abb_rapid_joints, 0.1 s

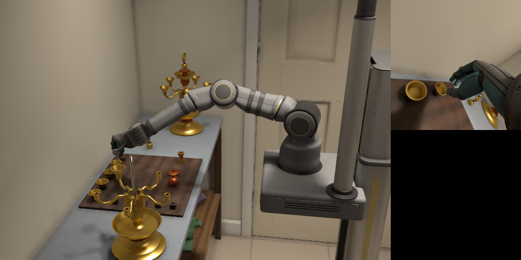R joints 11 70 33 58 -105 57 106, 714 -61 96, 26 -27 -93, 64 -67 37, 14, tips 12 26 104, 20 52 105, 5 52 105. Torso joints 490. Base. Camera 146 1336 857, 17 -89 -42, -98 -18 -2
MoveAbsJ [11.2,69.7,33.1,57.8,-105.5,56.8,106.0], vmax, fine, tool0;
g_MoveTo 14.2;
Set_thumb [12.2,25.7,104.2];
Set_index [20.2,52.4,105.3];
Set_middle [5.0,52.4,104.9];
Set_torso [490.5];
Set_base [0.0,0.0,0.0];

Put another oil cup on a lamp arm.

MoveAbsJ [10.4,72.9,32.1,54.5,-106.1,56.0,106.6], vmax, fine, tool0;
g_MoveTo 14.4;
Set_thumb [12.2,25.5,104.3];
Set_middle [5.0,52.5,104.9];
Set_base [-0.2,0.0,0.0];
